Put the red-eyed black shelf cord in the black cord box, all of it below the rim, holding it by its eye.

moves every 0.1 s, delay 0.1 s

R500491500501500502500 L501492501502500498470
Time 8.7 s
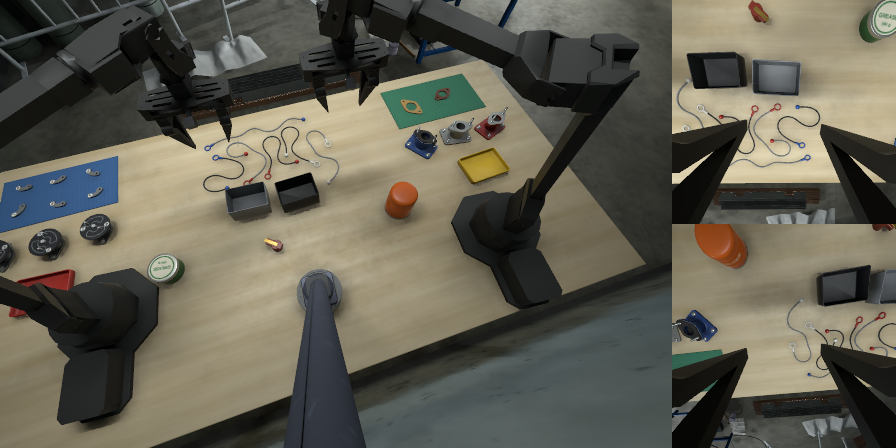C567 R504608361502600499403502477066 L435614344499600498403498478066

R504491501 L502494502
R510491502 L505499504502501498500
R522492506 L512508510502503499500
R537491510 L521519517502505499500
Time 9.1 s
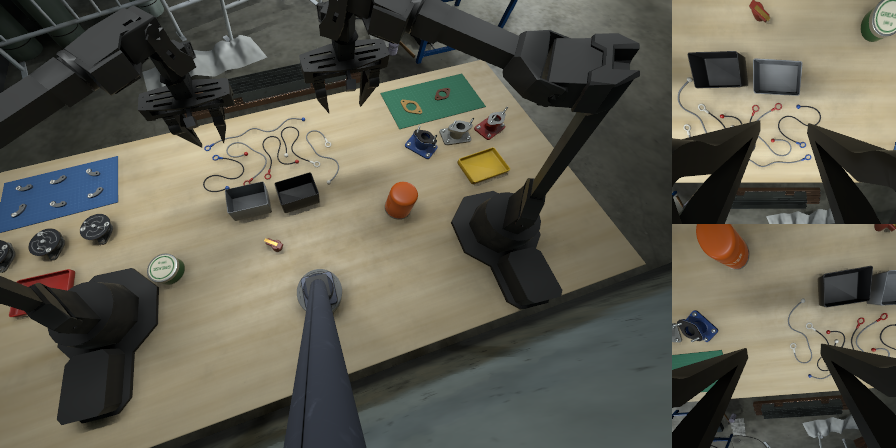C567 R505608361503600499403502477066 L435615344499600499402499478038

R542489512 L532529524502507499500
R538488511 L540534530504509499500
R527489507 L541540530504510499500
L537545528505510498500
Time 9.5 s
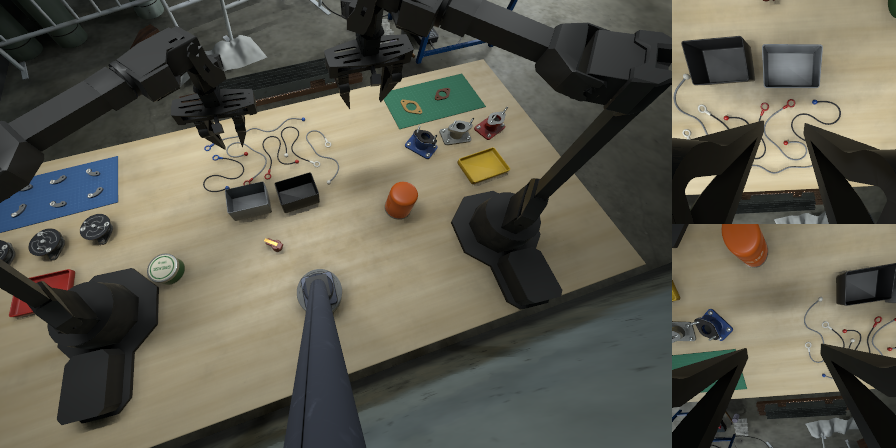C567 R516608365503600498403502477066 L443626351498600499401498484036

R508491501502500503500 L528544521504509498500
R504491500 L519539514504507498500
L512528509503506499500
L507520504
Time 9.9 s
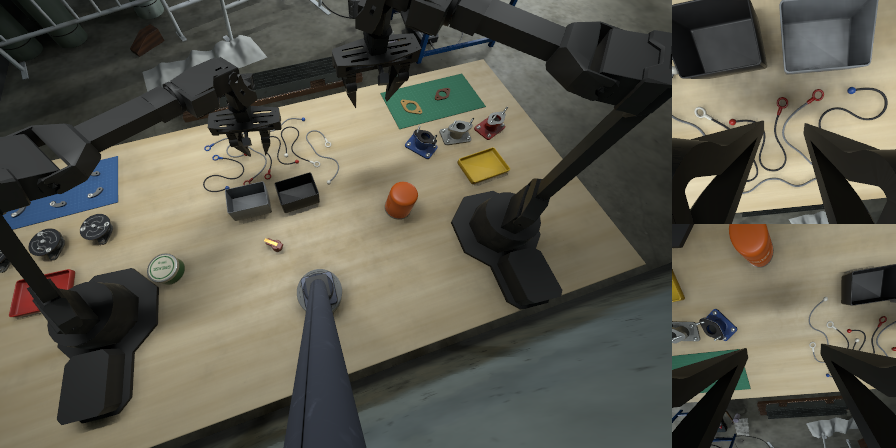C567 R518608365502600499403502477066 L451642358498600501400499493036

L504512501
hold
L503499499
hold
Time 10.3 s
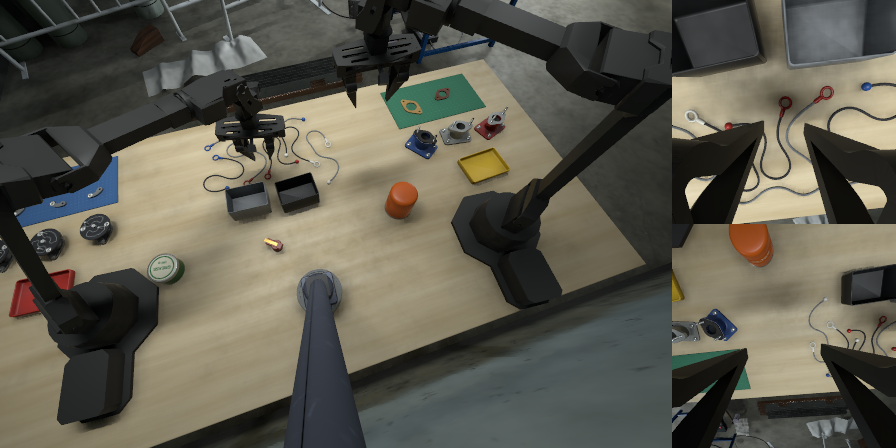C567 R518608365502600499403502477066 L452647358498600502400498495036

hold
L503499498
L502504497
L502515496502502499500
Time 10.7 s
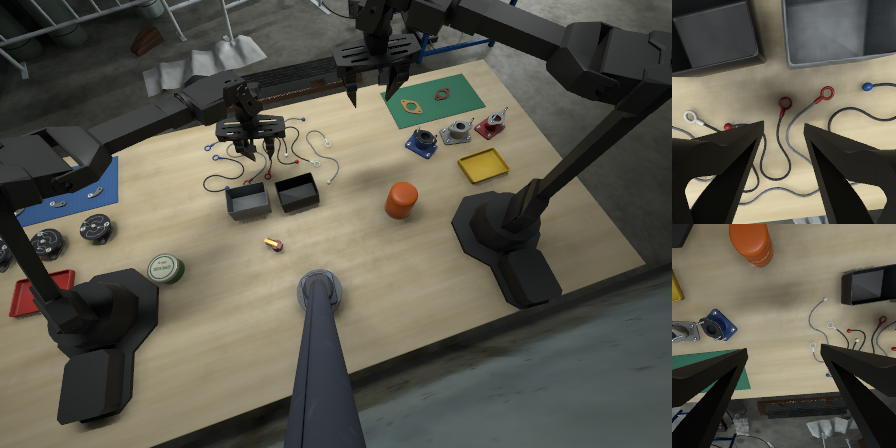C567 R518608365502600499403502477066 L452647358498600502400498495036

L503527496502503500500
L503535497
L503537497501503500500
L502531498
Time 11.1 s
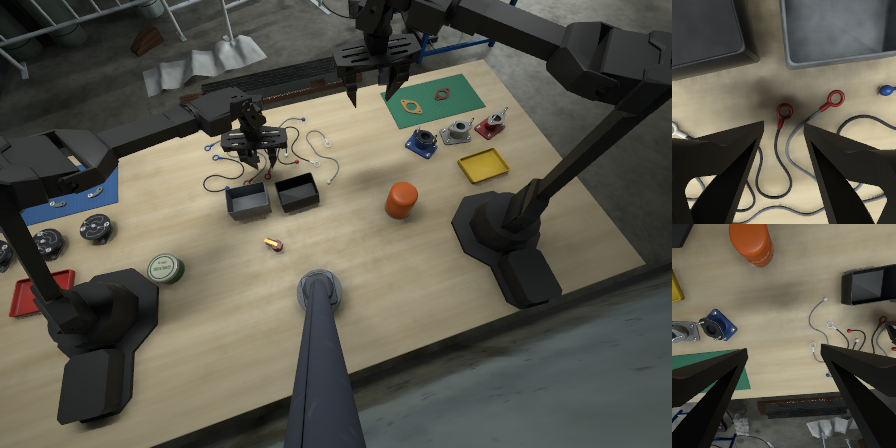C567 R518608365502600499403502477066 L451657357498600503400498496036

L502522499
L502512500
hold
L502501500
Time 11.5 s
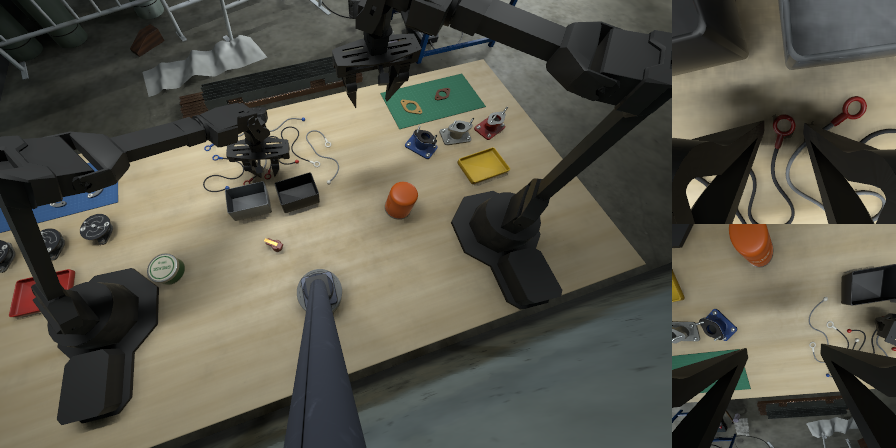C567 R518608365502600499403502477066 L451664357498600503400498497035

hold
L502501500501501499465
hold
hold
hold
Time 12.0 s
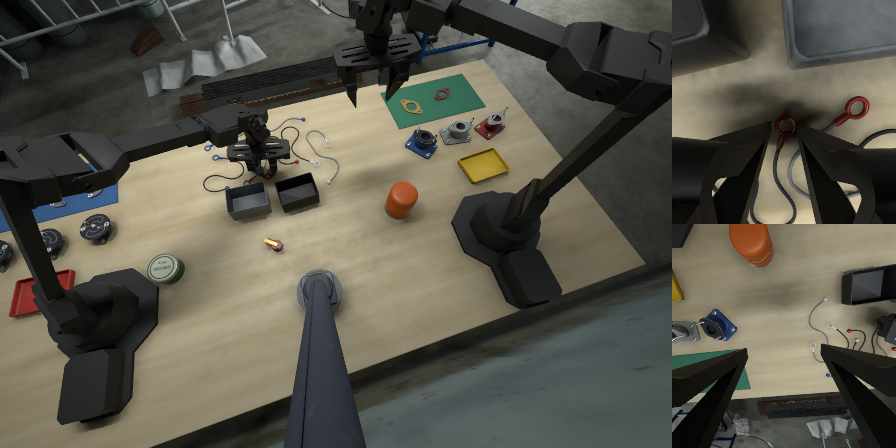C567 R518608365502600499403502477066 L452664357498600503400498498019

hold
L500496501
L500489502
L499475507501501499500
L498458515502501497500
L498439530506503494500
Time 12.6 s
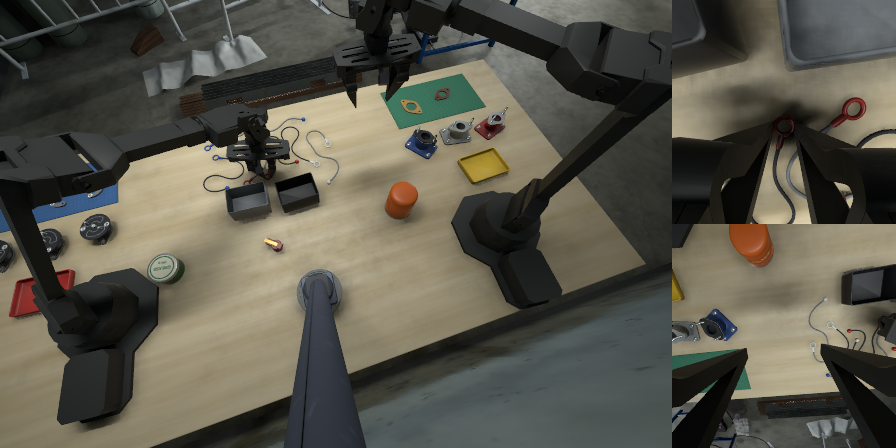C567 R518608365502600499403502477066 L451664357498600502400498498019

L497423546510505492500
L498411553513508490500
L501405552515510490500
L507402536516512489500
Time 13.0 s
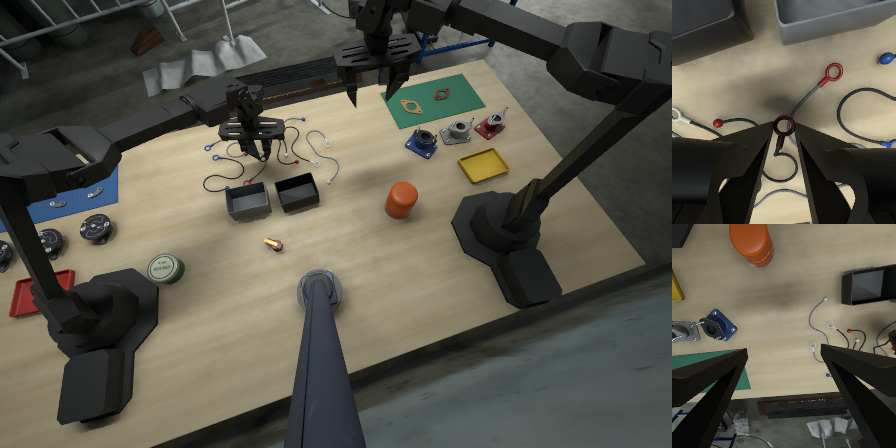C567 R518608365502600499403502477066 L450653363500600504400499503020

L515402513517513489500
L522402492517514489500
L528402476517516488500
L533404469517518489500
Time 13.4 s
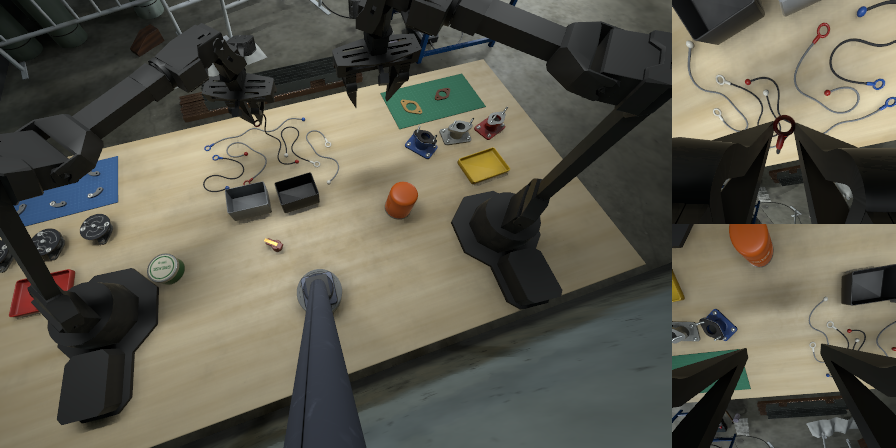C567 R518608365502600499403502477066 L452628373510598517402507517019

L533406470517519489500
L527410477517518490500
L520415485517517491500
L513422489516517493500
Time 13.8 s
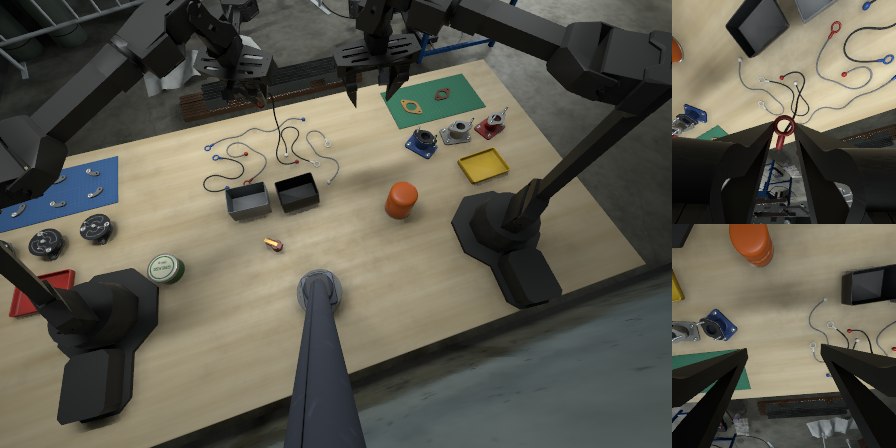C567 R518608365502600499403502477066 L462606365522594527408511538019

L508427489516517494500
L505432486515516495500
L502436482515516495500
L501441477514516496500
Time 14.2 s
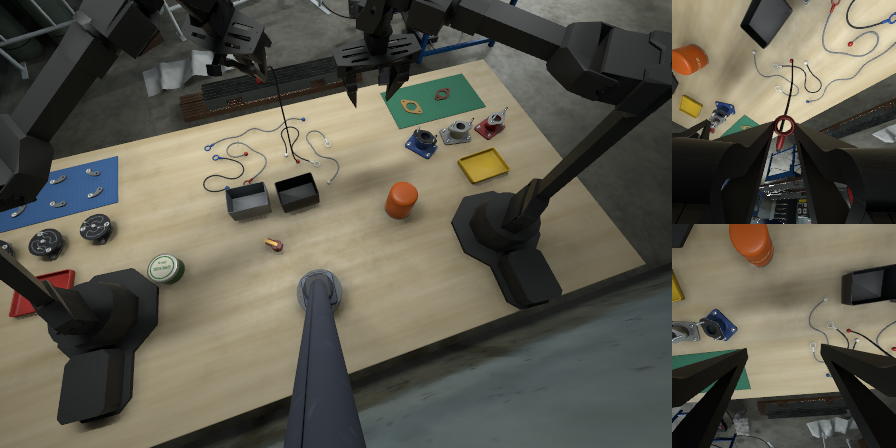C567 R518608365502600499403502477066 L465590363530589534417507555019

L500446473512516497500
L500452468510515498500
L501458464509514499500
L501464462508513499500
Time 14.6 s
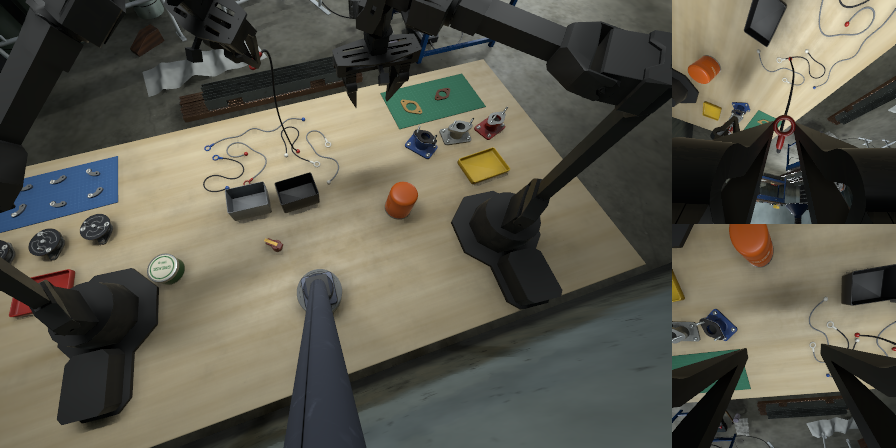C567 R518608365502600499403502477066 L466581358535586537426502567018

L501472460506513499500
L500480463505512500500
L499483467504510499500
L499485471504508499500
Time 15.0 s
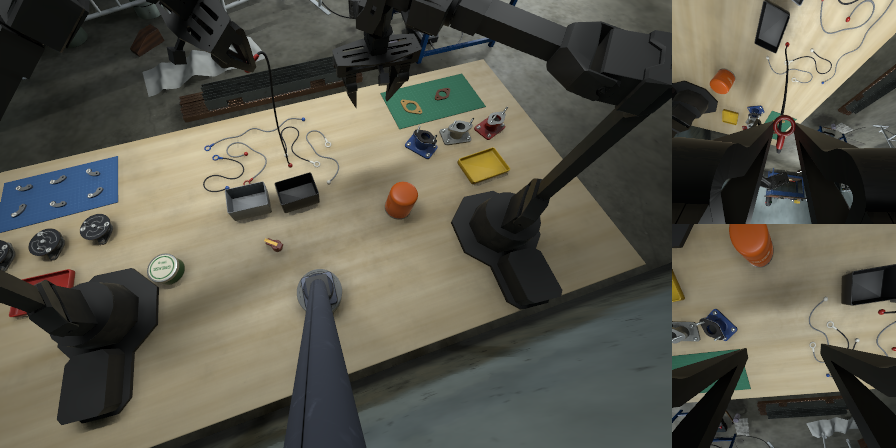C567 R518608365502600499403502477066 L467574347539585536437496577018

L499486474503505498500
L499486478502503497500
L498485482
L498485487
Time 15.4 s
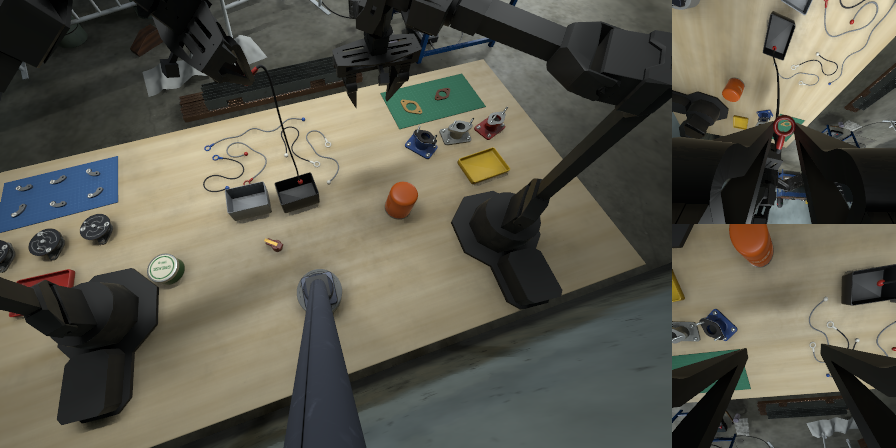C567 R518608365502600499403502477066 L467574340540585534442495581018

hold
L497486493
hold
hold
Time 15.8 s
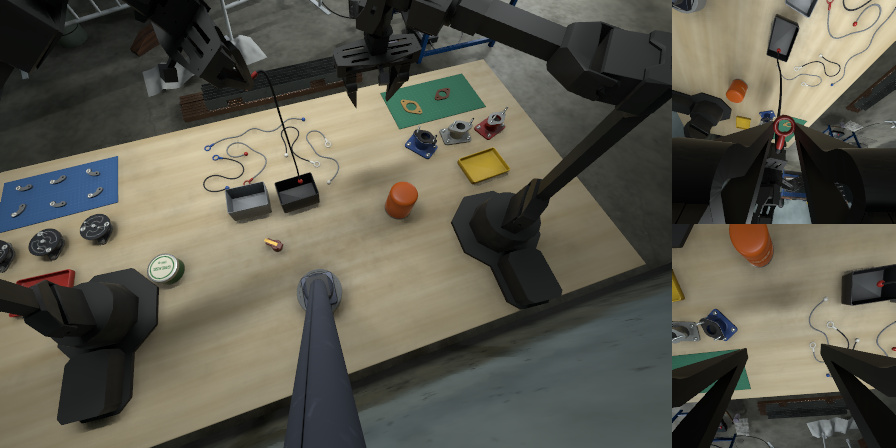C567 R518608365502600499403502477066 L467574339540585534442495581018

hold
L497489495
L496494495
L495504494
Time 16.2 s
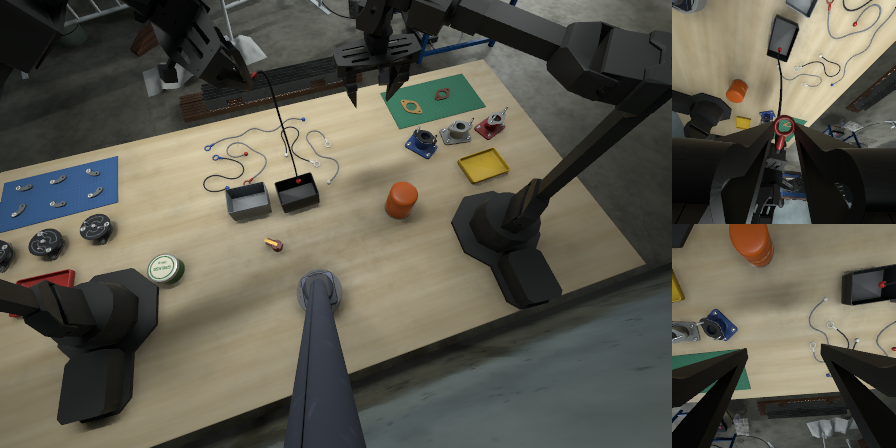C567 R518608365502600499403502477066 L467574338540585534442495581018

L494515493502501498500
L495527493499500502500
L497538494497500505500
L499547495494500509500
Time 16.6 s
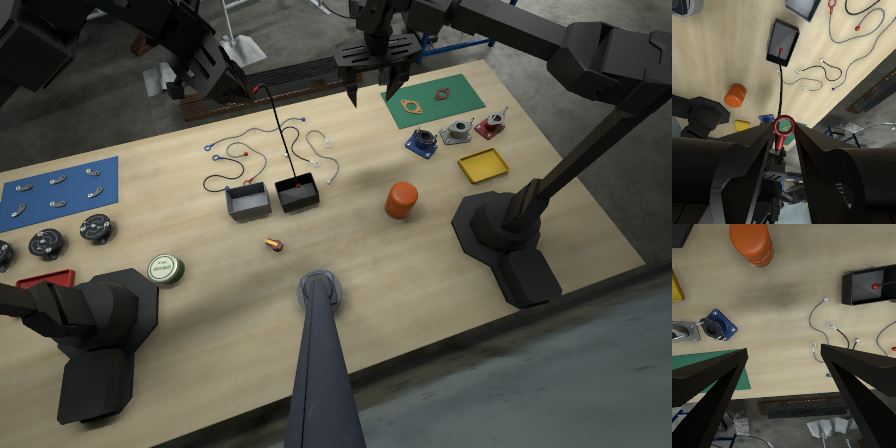C567 R518608365502600499403502477066 L466581338540586533442495582018

L501554495492500511500
L503560496490500514500
L504563498489500515500
L504563499488500516500
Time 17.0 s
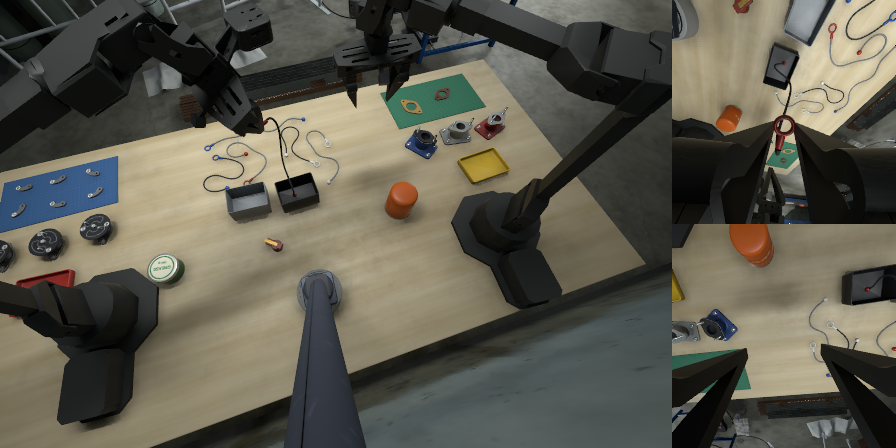C567 R518608365502600499403502477066 L466596337531591527442495582018

L503563500488499516500
L503564500489499515500
L505562501490499514500
L509560502492500511500
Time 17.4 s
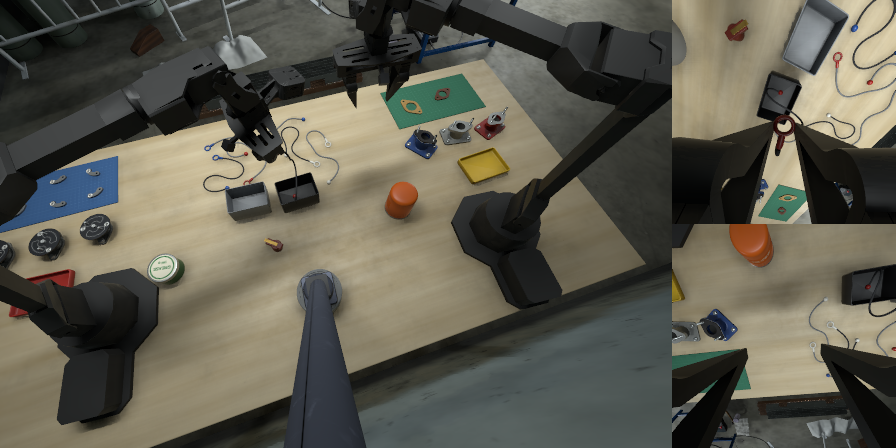C567 R518608365502600499403502477066 L466620337510599512443496582018

L513559503494500509500
L516553504
L516548504
L513540503
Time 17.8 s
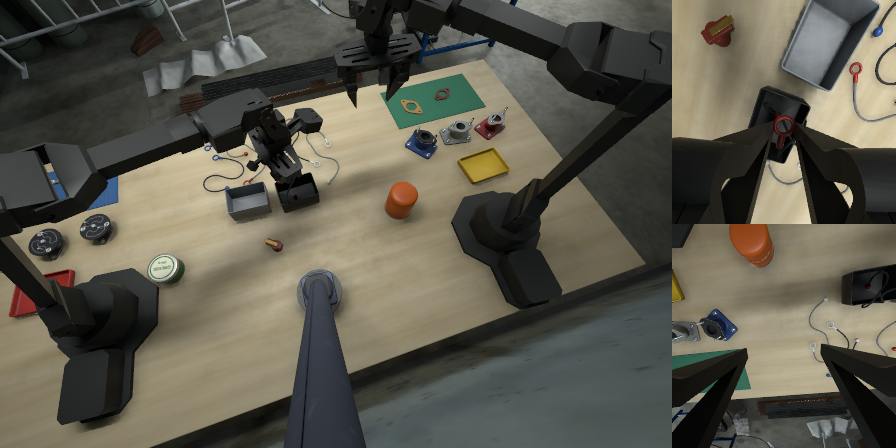C567 R518608365502600499403502477066 L468642338497600503442496582018

L507534501
L503526500
L502517499
L502508499
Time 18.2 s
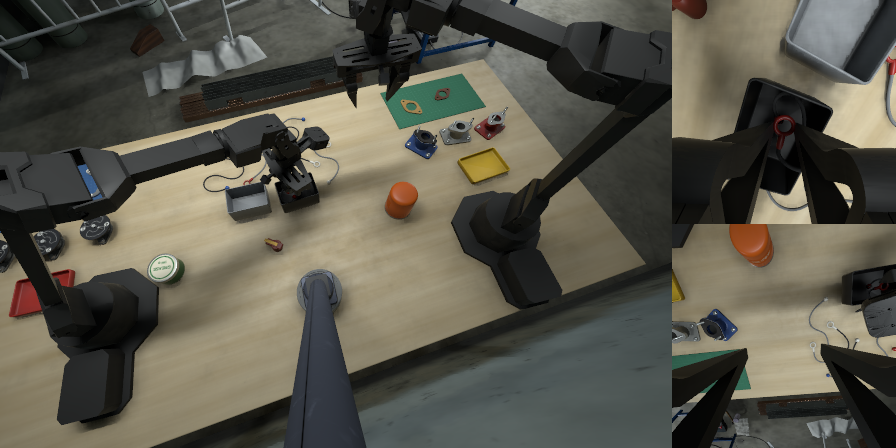C567 R518608365502600499403502477066 L470655339498600503443496582018

hold
hold
L502497500
hold
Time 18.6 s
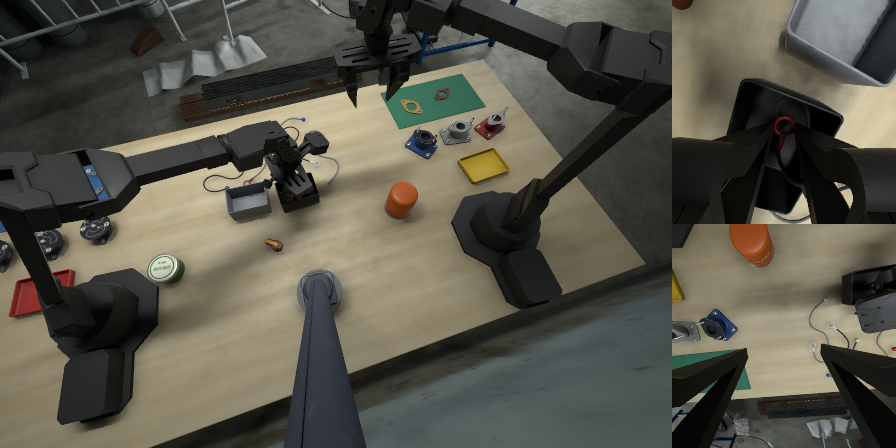C567 R518608365502600499403502477066 L470658339498600503443496582018

hold
hold
hold
hold
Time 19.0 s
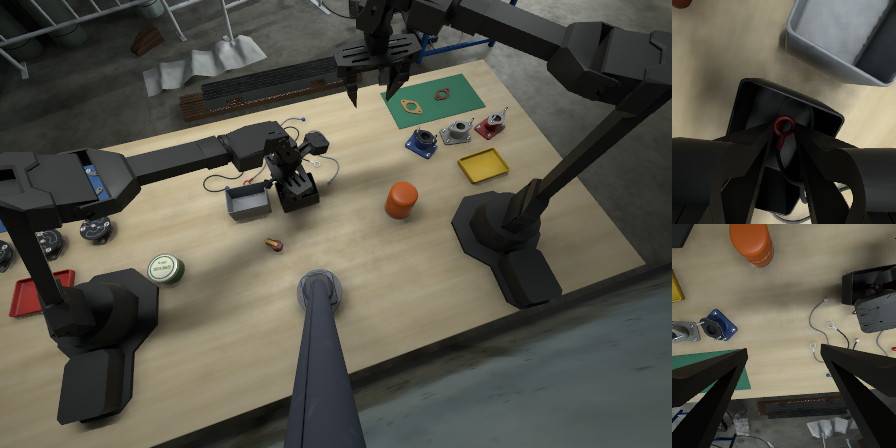C567 R518608365502600499403502477066 L470658339498600503443496582018

hold
hold
hold
hold
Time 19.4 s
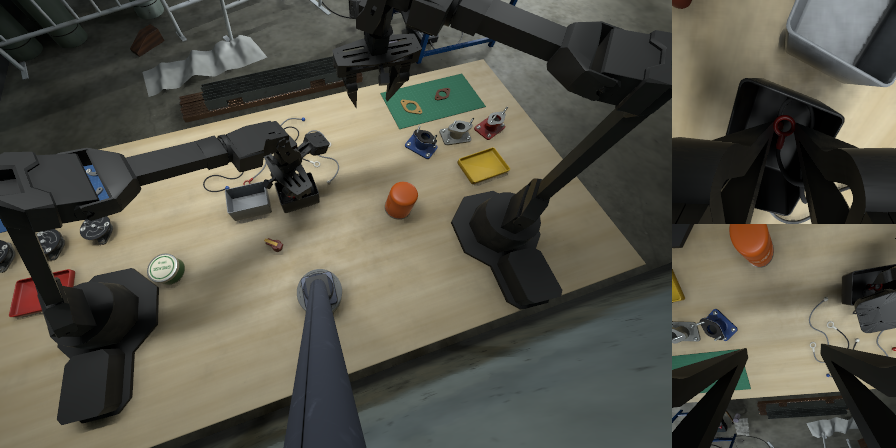C567 R518608365502600499403502477066 L470658339498600503443496582018

hold
hold
hold
hold
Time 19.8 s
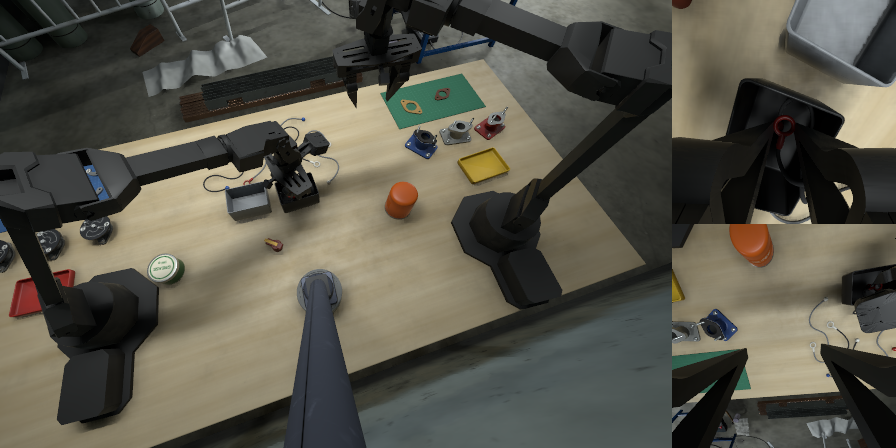C567 R518608365502600499403502477066 L470658339498600503443496582018

hold
hold
L502491500
L501485500
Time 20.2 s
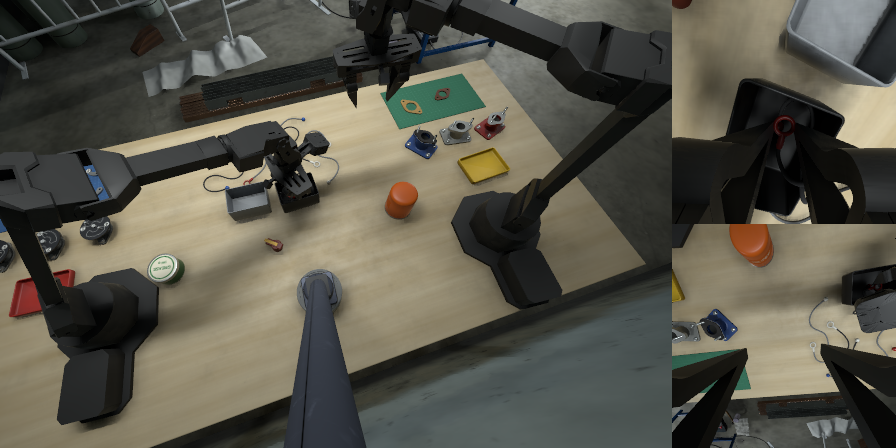C567 R518608365502600499403502477066 L470658339498600503443496582018

L501473501
L502457502
L504437503504500494500
L504419503507501489500
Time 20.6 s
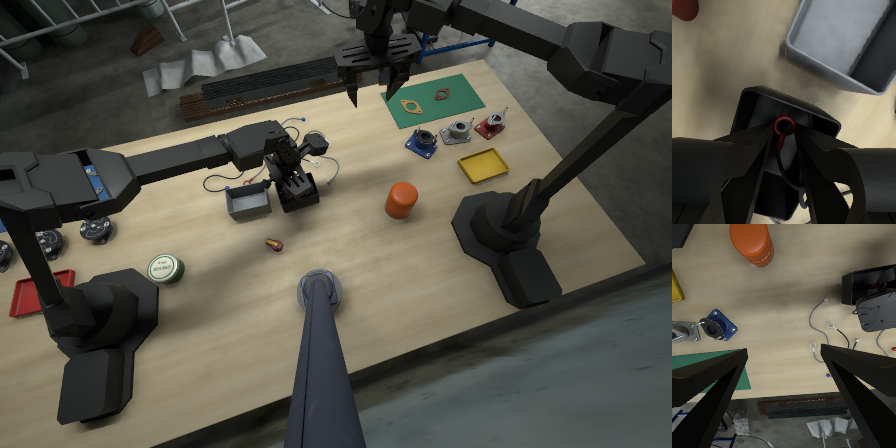C567 R518608365502600499403502477066 L469658338495600501443496582018

L503407502510501486500
L501402501511501484500
L499402501511500484500
L498402501511500484500
